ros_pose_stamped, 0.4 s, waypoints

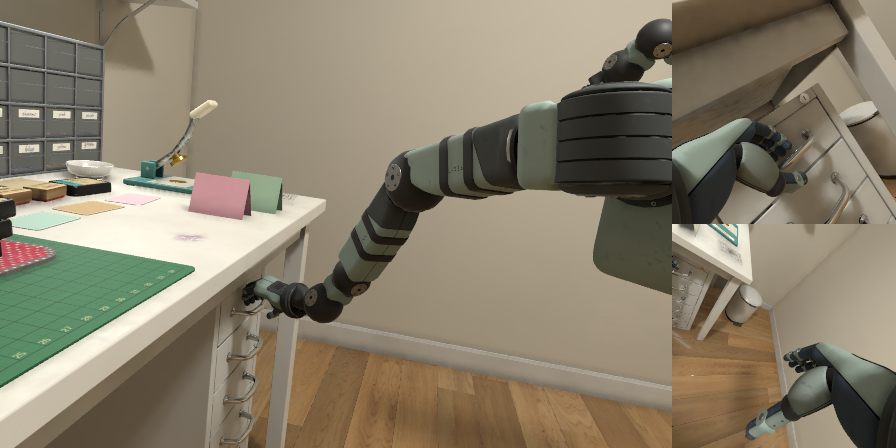R 439 -271 928, 0 0 -100, 100 0 0, 81, tips 13 -10 103, 18 89 104, 3 90 105, -11 90 102. L 694 231 556, 64 -5 -76, -71 -41 -57, 34, tips 12 -16 105, 18 -62 105, 3 -63 106, -10 -63 102. Camera -183 707 954, 79 -57 -21, -56 -82 12
right_pose: {position: {x: 0.4390, y: -0.2714, z: 0.9282}, orientation: {x: -0.707, y: -0.707, z: 0.000, w: 0.001}}
right_gripper: {position: 0.0806}
right_thumb: {thumb_x: 0.0125, thumb_y: -0.0104, thumb_z: 0.1033}
right_index: {index_x: 0.0177, index_y: 0.0890, index_z: 0.1043}
right_middle: {middle_x: 0.0033, middle_y: 0.0896, middle_z: 0.1053}
right_ring: {ring_x: -0.0105, ring_y: 0.0899, ring_z: 0.1022}
left_pose: {position: {x: 0.6944, y: 0.2311, z: 0.5559}, orientation: {x: -0.784, y: 0.518, z: -0.301, w: 0.164}}
left_gripper: {position: 0.0336}
left_thumb: {thumb_x: 0.0123, thumb_y: -0.0162, thumb_z: 0.1046}
left_index: {index_x: 0.0176, index_y: -0.0623, index_z: 0.1054}
left_middle: {middle_x: 0.0035, middle_y: -0.0625, middle_z: 0.1055}
left_ring: {ring_x: -0.0104, ring_y: -0.0634, ring_z: 0.1022}

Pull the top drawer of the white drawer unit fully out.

right_pose: {position: {x: 0.4391, y: -0.2716, z: 0.9281}, orientation: {x: -0.707, y: -0.707, z: 0.001, w: 0.000}}
left_pose: {position: {x: 0.6945, y: 0.2309, z: 0.5563}, orientation: {x: -0.784, y: 0.517, z: -0.302, w: 0.164}}
left_gripper: {position: 0.0206}
left_thumb: {thumb_x: 0.0124, thumb_y: -0.0225, thumb_z: 0.1046}
left_index: {index_x: 0.0176, index_y: -0.0561, index_z: 0.1054}
left_middle: {middle_x: 0.0035, middle_y: -0.0553, middle_z: 0.1056}
left_ring: {ring_x: -0.0104, ring_y: -0.0571, ring_z: 0.1022}
